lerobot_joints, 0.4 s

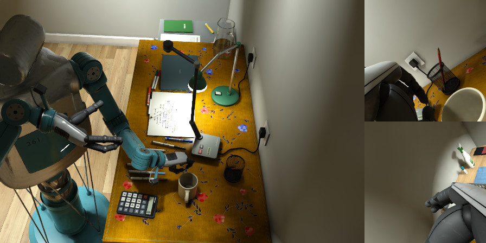R joints 101 19 -55 116 -123 76 -30, 442 86 1380, 14 97 -17, 92 -19 -34, 96, tips 15 -12 123, 21 106 124, 4 106 125. L joints 12 12 -12 107 -47 -95 70, 454 388 880, 15 38 -91, -34 -85 -41, 2, tips 18 -34 106, 19 -57 108, 6 -44 63. Torso joints 340. Camera 1013 -222 2091, -47 48 -74, 69 73 4
{"right_j1.pos": 101.3, "right_j2.pos": 19.4, "right_j3.pos": -54.5, "right_j4.pos": 115.7, "right_j5.pos": -123.3, "right_j6.pos": 76.3, "right_j7.pos": -29.7, "right_grip.pos": 100, "right_thumb_x.pos": 15.0, "right_thumb_y.pos": -12.0, "right_thumb_z.pos": 123.1, "right_index_x.pos": 21.2, "right_index_y.pos": 105.6, "right_index_z.pos": 124.3, "right_middle_x.pos": 4.0, "right_middle_y.pos": 106.3, "right_middle_z.pos": 125.3, "left_j1.pos": 11.5, "left_j2.pos": 12.3, "left_j3.pos": -12.2, "left_j4.pos": 107.2, "left_j5.pos": -47.0, "left_j6.pos": -95.1, "left_j7.pos": 69.9, "left_grip.pos": 2, "left_thumb_x.pos": 17.7, "left_thumb_y.pos": -34.1, "left_thumb_z.pos": 106.2, "left_index_x.pos": 18.6, "left_index_y.pos": -57.1, "left_index_z.pos": 107.6, "left_middle_x.pos": 6.4, "left_middle_y.pos": -44.4, "left_middle_z.pos": 63.0, "t1.pos": 340.2}

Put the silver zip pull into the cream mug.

{"right_j1.pos": 101.2, "right_j2.pos": 19.4, "right_j3.pos": -54.6, "right_j4.pos": 115.7, "right_j5.pos": -123.4, "right_j6.pos": 76.2, "right_j7.pos": -29.7, "right_grip.pos": 100, "right_thumb_x.pos": 15.0, "right_thumb_y.pos": -12.0, "right_thumb_z.pos": 123.1, "right_index_x.pos": 21.2, "right_index_y.pos": 105.6, "right_index_z.pos": 124.3, "right_middle_x.pos": 4.0, "right_middle_y.pos": 106.3, "right_middle_z.pos": 125.3, "left_j1.pos": 17.9, "left_j2.pos": 11.4, "left_j3.pos": -20.2, "left_j4.pos": 94.6, "left_j5.pos": -52.4, "left_j6.pos": -94.1, "left_j7.pos": 78.8, "left_grip.pos": 0, "left_thumb_x.pos": 18.3, "left_thumb_y.pos": -38.2, "left_thumb_z.pos": 103.8, "left_index_x.pos": 18.9, "left_index_y.pos": -52.2, "left_index_z.pos": 105.1, "left_middle_x.pos": 6.4, "left_middle_y.pos": -44.5, "left_middle_z.pos": 63.0, "t1.pos": 340.5}
